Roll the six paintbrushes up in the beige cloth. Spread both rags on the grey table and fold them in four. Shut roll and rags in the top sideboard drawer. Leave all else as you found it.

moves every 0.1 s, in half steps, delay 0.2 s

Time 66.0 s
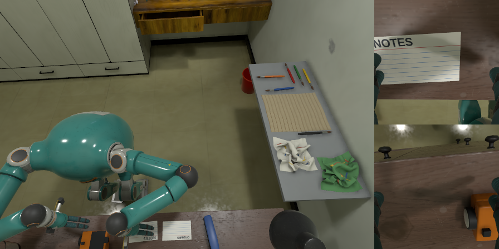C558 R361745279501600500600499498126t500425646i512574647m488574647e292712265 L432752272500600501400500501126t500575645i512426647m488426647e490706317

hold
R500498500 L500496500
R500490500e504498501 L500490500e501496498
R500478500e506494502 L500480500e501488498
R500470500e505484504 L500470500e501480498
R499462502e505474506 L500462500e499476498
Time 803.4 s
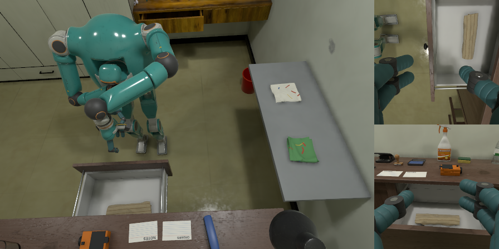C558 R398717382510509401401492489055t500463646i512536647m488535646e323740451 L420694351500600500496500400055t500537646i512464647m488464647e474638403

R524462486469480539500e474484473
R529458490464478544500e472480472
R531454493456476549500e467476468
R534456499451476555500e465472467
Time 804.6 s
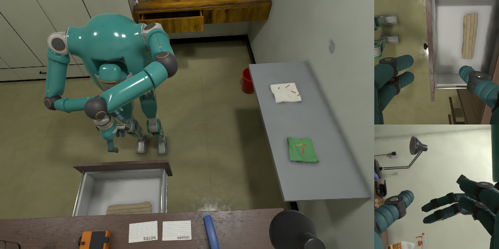C558 R419694384574468441479405525055t500463646i512536647m488535646e303722431 L420695351500600500496500400055t500537646i512464647m488464647e474638403

R498534531409472568500e458434474
R483544525411470567500e458432476
R468550517410468565500e461430479
R453556509412464563500e461430483
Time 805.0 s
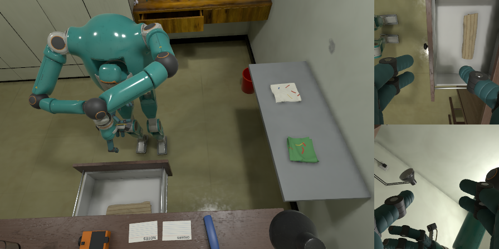C558 R422699392595485474513441580055t500463646i512536647m488535646e294709424 L420694351500600500496500400055t500537646i512464647m488464647e474638403

R438554503414460561500e464428487
R424554495418458560500e467426493
R411550486424454559500e469428496
R398542482432452558500
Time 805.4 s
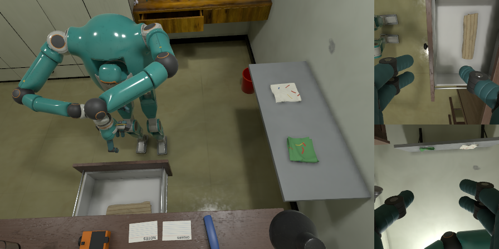C558 R412712395597523497501509600055t500463646i512536647m488536646e285694421 L420694351500600500496500400055t500537646i512464647m488464647e474638403

R390534477440452557500
R383522474447454554500
R379512473455454553500
R377502475463454550500
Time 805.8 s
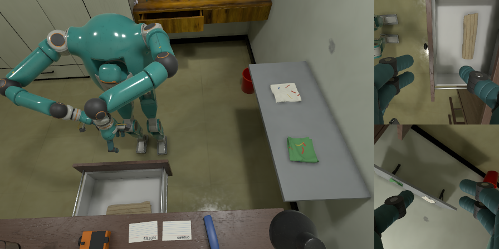C558 R390722391577564504456548576055t500463646i512536647m488536646e278679421 L420694351500600500496500400055t500537646i512464647m488464647e474638403

R381492477470456547500
R386484482476460546500
R393478485482464543500
R402474490487468538500
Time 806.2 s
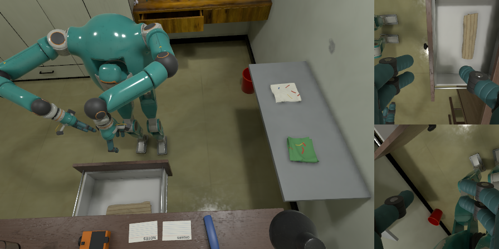C558 R363723385547588503418542540055t500463646i512536647m488536646e273666425 L420694351500600500496500400055t500537646i512464647m488464647e474638403

R412472492491474534500e488476516
R422472495494478529500
R433474497497480525500
R445474498499484520500
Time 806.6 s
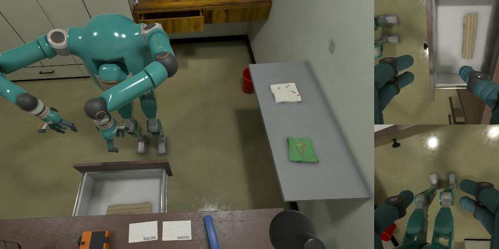C558 R340718383519598500403518514055t500463646i512536647m488536646e270658429 L420694351500600500496500400055t500537646i512464647m488464647e474638403

R458482502500488516500
R470486502500492512500
R484492500
R494496499500498502500
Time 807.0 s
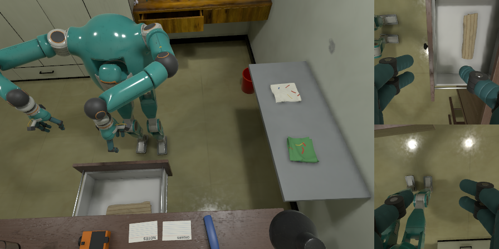C558 R327713383503600500400503502055t500463646i512536647m488536646e269654431 L420694351500600500496500400055t500537646i512464647m488464647e474638403

hold
hold
L499504504500510500500t500497500i500503500m500503500
L497508510500518500500t500498500i500502500m500502500
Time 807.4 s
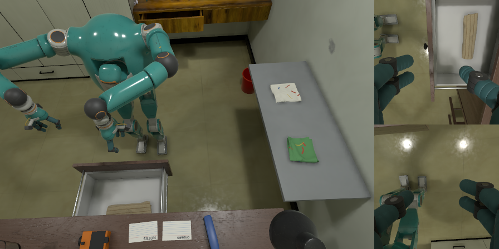C558 R325712383500600500400500500055t500463646i512536647m488536646e268653432 L420694351500600500496500400055t500537646i512464647m488464647e474638403

L498510512500522500500t500494499i500505499m500505499
L498510514498524500500t500498500i500501500m500501500
L498510514498526500500t500494499i500504499m500504499
L498510514500528500500t500499500i500502500m500502500
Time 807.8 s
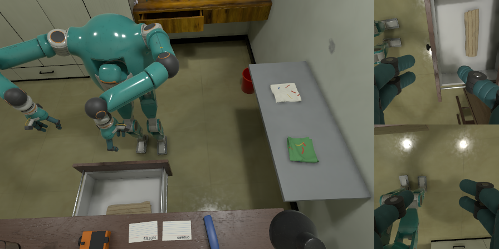C558 R325712383500600500400500500055t500463646i512536647m488536646e268653432 L419696352500600500485500401050t500534646i512467647m488467647e475639403

L498512514500528500500t500496500i500503500m500503500
L498514514500528500500t500502501i500500501m500500501
L498514516500530500500t500502500
L496512517500530500500t500502500
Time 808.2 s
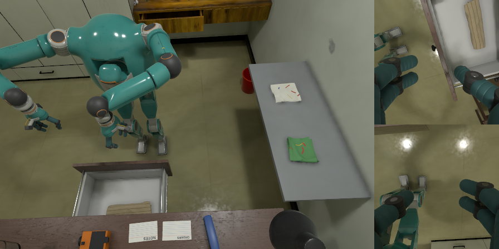C558 R325712383500600500400500500055t500463646i512536647m488536646e268653432 L419698356500600499465499406043t500530645i512470646m488470646e478640403

L496512517500530500500
L498512516500532500500
L498514516500532500500
L496514517500532500500
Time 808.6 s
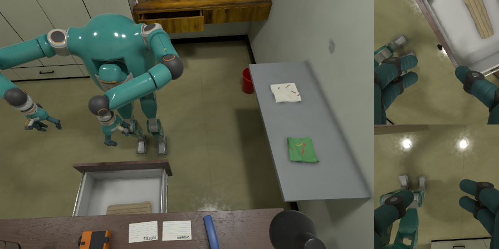C558 R325712383500600500400500500055t500463646i512536647m488536646e268653432 L418701359500600500444500417045t500531645i512469647m488469647e479642403

L496514517500532500500
L496514517498532500500
L497514519498532500500
L499514518500530500500
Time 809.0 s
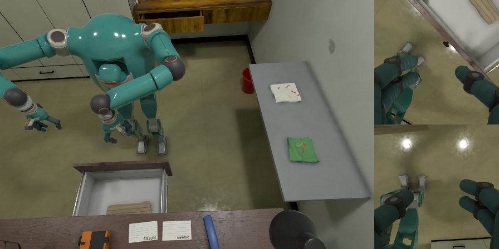C558 R325712383500600500400500500055t500463646i512536647m488536646e268653432 L418704363500600500426500433045t500531645i512469647m488469647e481644404

L498512516500530500500
L498512516500530500500
L498512516500530500500
L496514515500530500500
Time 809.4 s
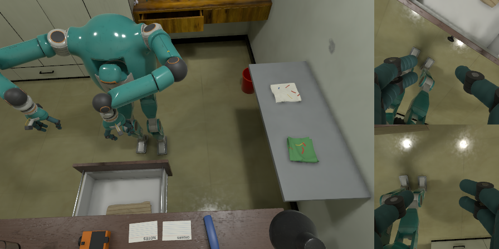C558 R325712383500600500400500500055t500463646i512536647m488536646e268653432 L417707367500600500412500453045t500531645i512469647m488469647e483646404

L496512515500528500500
L498512514500526500500
L498510514500526500500
L498512514500526500500
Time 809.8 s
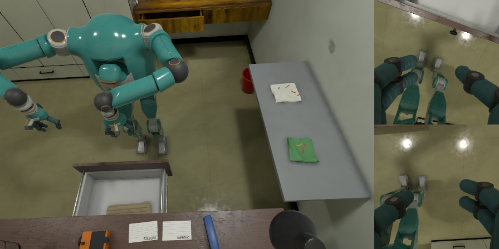C558 R325712383500600500400500500055t500463646i512536647m488536646e268653432 L416710370500600500404500474045t500531645i512469647m488469647e484647404

L498510512500524500500
L497510510500520500500
L499506506500512500500
hold
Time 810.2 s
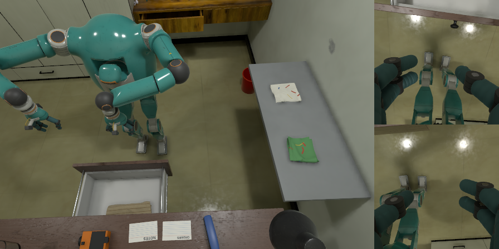C558 R325712383500600500400500500055t500463646i512536647m488536646e268653432 L416712373500600500400500493045t500531645i512469647m488469647e485649404

hold
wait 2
L500500498
hold
hold
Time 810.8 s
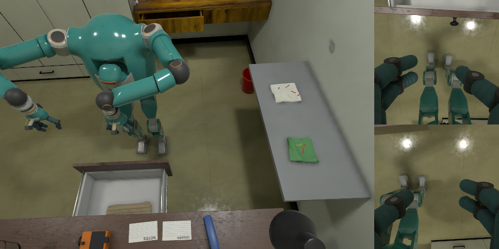C558 R325712383500600500400500500055t500463646i512536647m488536646e268653432 L416713374500600500400500498045t500531645i512469647m488469647e485649404

hold
B501500502
B502500506
B504501513
B506502520
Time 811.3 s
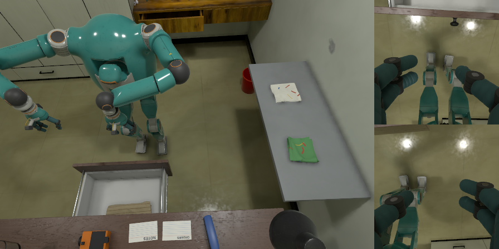C558 R325712382500600500400500499055t500463646i512536647m488536646e268653432 L416713374500600500400500498045t500531645i512469647m488469647e485649404

B508502527
B511502533
B513503539
B514503545
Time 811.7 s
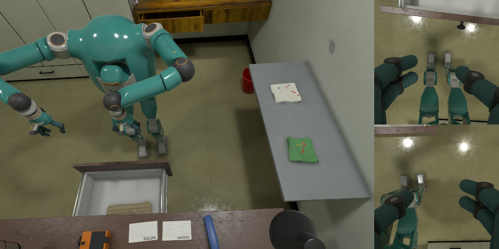C558 R333712375500600500400500493055t500463646i512536647m488536646e272653422 L425713373500600500400500491045t500531645i512469647m488469647e490649407

B515504551
B517504557
B519505562
B520505566
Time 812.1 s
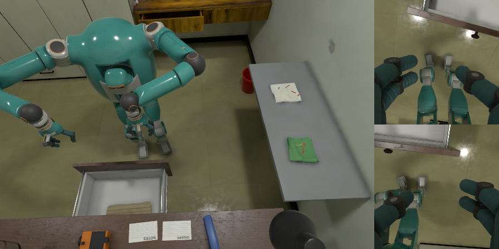C558 R351712361500600500402500478055t500463646i512536647m488536646e283653400 L442713372500600500403500477045t500531645i512469647m488469647e501649414

B521506569
B522506573
B523507577
B524507579
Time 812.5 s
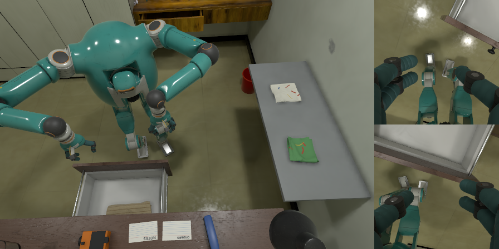C558 R380712346500600500409500459055t500463646i512536647m488536646e305653371 L467713375500600500410500457045t500531645i512469647m488469647e516649429

B525507581
B525507582
R499500502 B525507583
B525507584
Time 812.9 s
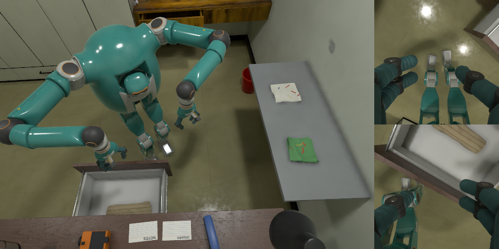C558 R418712336500600500422500438055t500463646i512536647m488536646e339653343 L495713385500600500423500436045t500531645i512469647m488469647e529649449

B525507584
B525507583
B525507581
B524507580
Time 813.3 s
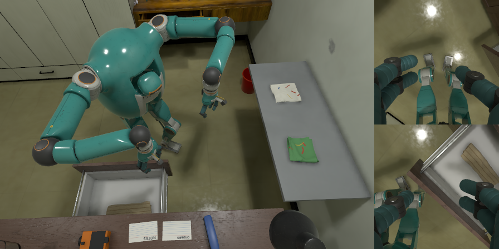C558 R459712336500600500440500420055t500463646i512536647m488536646e380653323 L521713403500600500441500419045t500531645i512469647m488469647e537649474

B523506577
B522506574
B521506570
L500500500 B520505566
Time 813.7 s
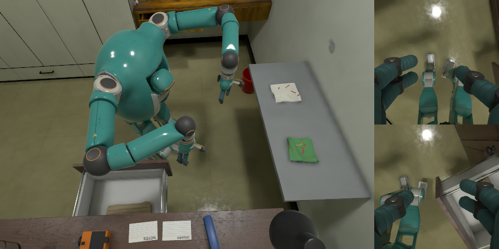C558 R496712346500600500461500408055t500463646i512536647m488536646e423653313 L540713426499600500463500407045t500531645i512469647m488469647e539649498

B519505562
B518504557
B516504552
B514504547
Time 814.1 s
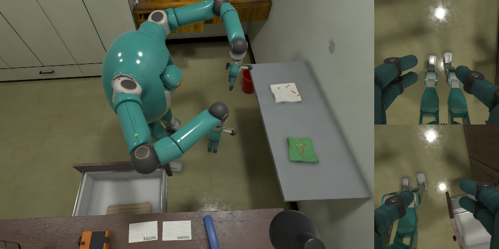C558 R524712360500600500480500402055t500463646i512536647m488536646e461653314 L552713447500600500482500402045t500531645i512469647m488469647e536649519

B512503541
B510502534
B508502527
B507501521
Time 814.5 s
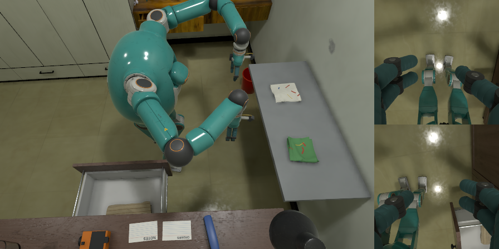C558 R542712373500600500493500400055t500463646i512536647m488536646e487653319 L557713464500600500495500400045t500531645i512469647m488469647e532649533

B505501515
B502501508
B503500502
B510499499
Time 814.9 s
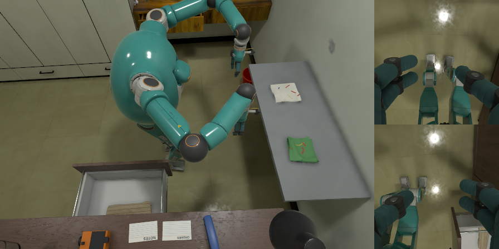C558 R549712379500600500499500400055t500463646i512536647m488536646e498653323 L559713470499600500501500400045t500531645i512469647m488469647e529649539

B521498499
L508504499500500500500 B533497500
B543495500
B551495500
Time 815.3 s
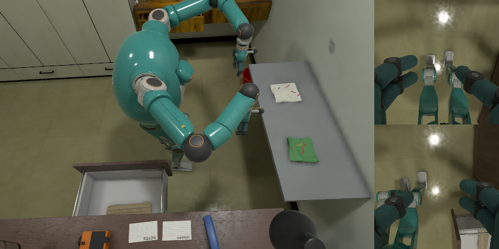C558 R554711379500600500499500400055t500463646i512536647m488536646e503653323 L564713470500600500501500400045t500531645i512469647m488469647e533649539

B557494500
B562494500
B565494499
B565494499
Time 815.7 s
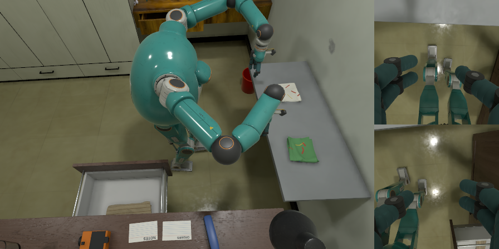C558 R577712376500600500499500400055t500463646i512536647m488536646e524653321 L587713467500600500501500400045t500531645i512469647m488469647e555649537

B564494500
B561494500
B555494500
B548495500
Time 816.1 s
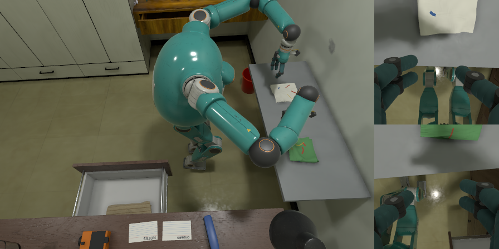C558 R606712373500600500499500400055t500463646i512536647m488536646e553653318 L617713464500600500501500400045t500531645i512469647m488469647e583649534

B540496500
B531497499
B520498499
B509499500
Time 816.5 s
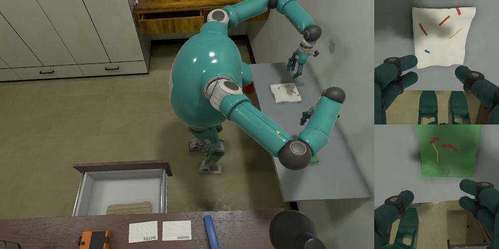C558 R627712371500600500499500400055t500463646i512536647m488536646e575653315 L637713462500600500501500400045t500531645i512469647m488469647e605649531

hold
hold
hold
hold
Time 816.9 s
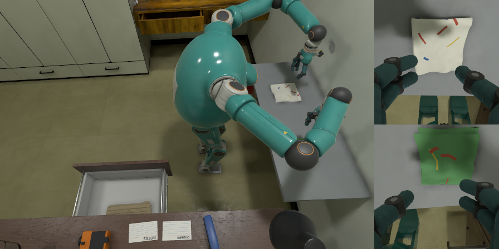C558 R630712371500600500499500400055t500463646i512536647m488536646e580653315 L640713462500600500501500400045t500531645i512469647m488469647e611649531

hold
hold
hold
R502510490t500507500i500495500m500493500 L499510506t500498500i500502500m500502500
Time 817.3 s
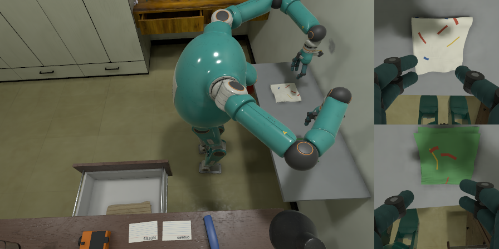C558 R630712371500600500499500400055t500463646i512536647m488536646e580653315 L640713462500600500501500400045t500531645i512469647m488469647e611649531

R507520479500502500500t500510500m500490500 L500520512500498500500t500496499i500504499m500504499
R508526474t500505500i500495500m500495500 L498526514t500497500i500504500m500504500
R508526472500502500500t500505500i500494500m500495500 L496526515500498500500t500498500i500503500m500503500
R506528471500502500500i500494500 L497528517t500494499i500505499m500505499
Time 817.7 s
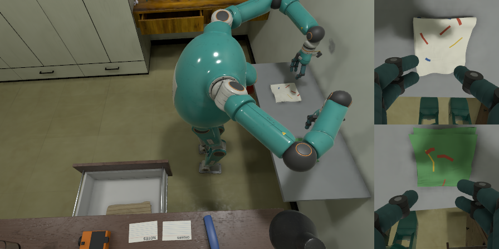C558 R631715368500600500498500400043t500470646i512532647m488529647e579654314 L640716463500600500502500400041t500529645i512471647m488471647e610650532

R508530470500504500500t500504499i500497499 L499530518500498500500t500499500i500501500m500501500
R510532470t500511497i500493498m500492498 L497532519t500495499i500504499m500504499
R510530470500502498500t500501500i500499500m500499500 L497530519500498500500t500501501i500500501m500500501
R508532470500502498500t500498501 L499532516
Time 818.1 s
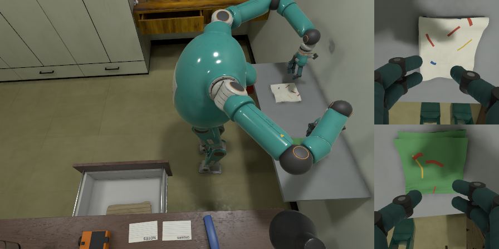C558 R632721361499600500496500400035t500474645i512526646m488526646e577656312 L639722467500600500503500400034t500526645i512475646m488475646e609654535

R508534470500504500500 L499534516500498500500
R506536475502504500500 L500536512498498500500i500499500m500499500
R507536481504502499500 L500538510
R506538485t500499500 L499538508498500498500
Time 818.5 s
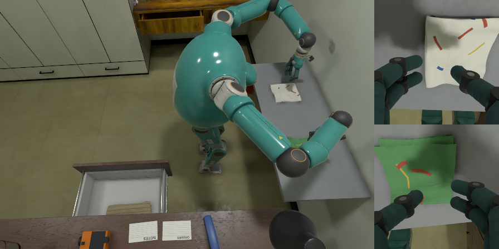C558 R634728355500600500494500400033t500474646i512525647m488525646e575658311 L639730471500600500504500400034t500526646i512475647m488475647e608657538

R504538489504502499500 L499538506496500499500
R505534491 L501536506
R502530490502502500500 L501530506496500501500
R503518493 L500518502
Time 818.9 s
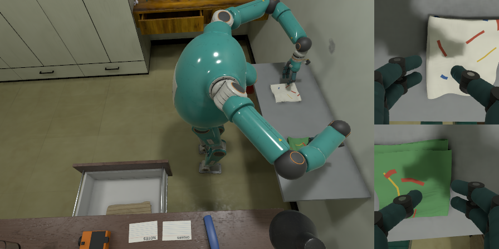C558 R635737352500600503493503400034t500473646i512525647m488525646e574661311 L639738472500600497504497400035t500526646i512474647m488474647e607662540

hold
hold
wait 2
R498508500502500500500 L500508500
R498516500 L498516500
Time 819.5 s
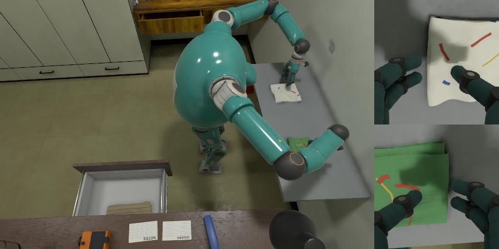C558 R636740351500600504492504400034t500473646i512525647m488525646e574663310 L639741473500600496504496400035t500526646i512474647m488474647e607664541

R500522498 L498520500500498498500
R500522498 L498520500
R500522500 L498522500
R500518500 L500518500
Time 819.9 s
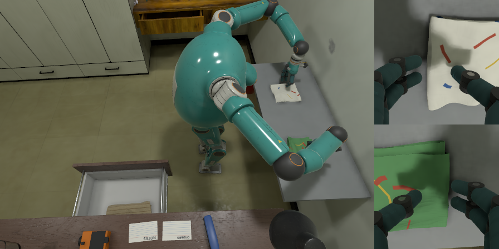C558 R636743351500600505492505400034t500473646i512525647m488525646e574664310 L639744473501600496505496400035t500526646i512474647m488474647e607666541

R500510498 L500510500
hold
hold
hold
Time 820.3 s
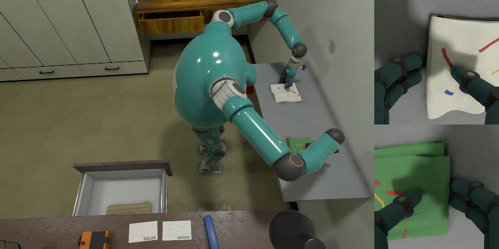C558 R636746350500600505492505400034t500473646i512525647m488525646e574666311 L638748473501600496505496400035t500526646i512474647m488474647e607668541

hold
hold
L498500500
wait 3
R500502500 L500502500
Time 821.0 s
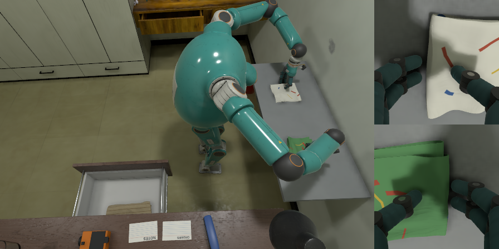C558 R636746350500600505492505400034t500473646i512525647m488525646e574666311 L638748473501600496505496400035t500526646i512474647m488474647e607668541

R500504500 L500504500
R500506502 L500506498
R500506502 L502506498
R500506500 L502506500
R500506500 L500506500
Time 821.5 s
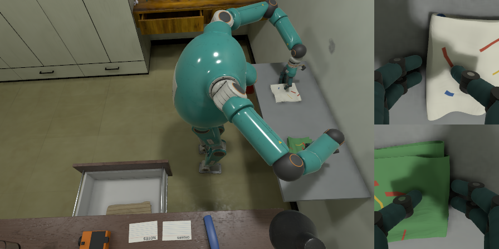C558 R636747351500600505492505400034t500473646i512525647m488525646e574666311 L638749473501600496505496400035t500526646i512474647m488474647e607668541

R500508500 L500506500
L500508500
hold
Rm500501500
hold
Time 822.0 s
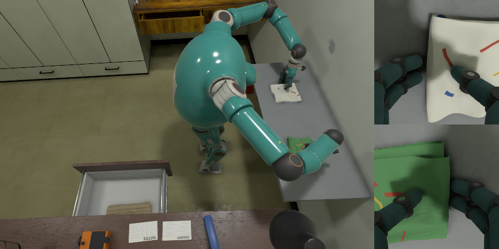C558 R636748350501600505492505400034t500473645i512525646m488525646e574667311 L638749473501600496505496400034t500526646i512475646m488475646e607669540

hold
R500506500t500505500i500496500m500496500 L500506498t500495500i500504501m500504501
L500504498
R500504500t500505500m500496500 Lt500495500i500505500m500504500
Rt500505500i500496500m500496500 L500504498t500495500i500506500m500506500
Rt500505500i500496500m500496500 Lt500495500i500506500
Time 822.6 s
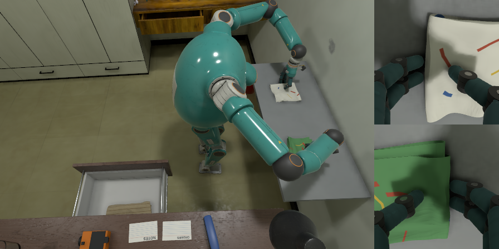C558 R636748351501600505492505400029t500476646i512523646m488522646e574667311 L638749473501600496505496400028t500522646i512477647m488477647e607669540

Rt500505500i500496500m500496500 Lt500495500i500505500m500505500
Rt500505500i500496500m500496500 Lt500494500i500505500m500505500
R500506498t500506499i500496500m500496500 Lt500494500i500506500m500505500
Ri500496500m500495500 Lt500494500m500505500
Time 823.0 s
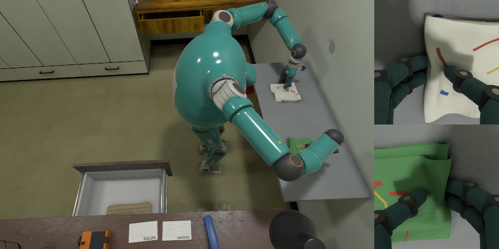C558 R636748351501600505492505400021t500480646i512519646m488518646e574667311 L638749473501600496505496400018t500517646i512482647m488482647e607669540

Rt500506500i500496500m500495500 Lt500494500i500506500m500505500
Ri500496500m500495500 L500506500t500493500i500506500m500506500
Rt500499500i500496500m500495500 Lt500493499i500506499m500506499
Ri500495500m500495500 Lt500498498i500507499m500507499
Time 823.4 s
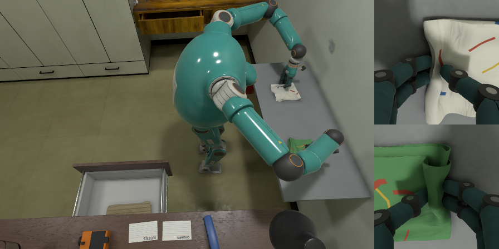C558 R636747351501600505492505400013t500484646i512514646m488514647e574667311 L638749473501600495505495400009t500512647i512487647m488486647e607669540

Ri500495500m500494500 Lt500499498i500507499m500507499
Ri500495500m500494500 L498506500i500502499
Ri500495500m500494499 Lm500506499
Ri500494500m500493499 Lt500498499m500506499
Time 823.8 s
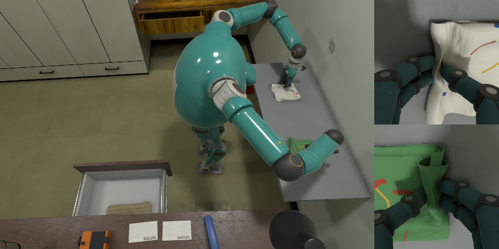C558 R636748351501600505492505400010t500482645i512510647m488509647e574667311 L638749473501600495505495400005t500513646i512492647m488490647e607669540

Ri500494499m500493499 Lm500506499
Ri500494499 Lm500506499
Rt500504499i500497498m500497498 Lt500499500m500505500
Rt500512496i500491496m500492496 L500506500t500492497i500506498m500506497
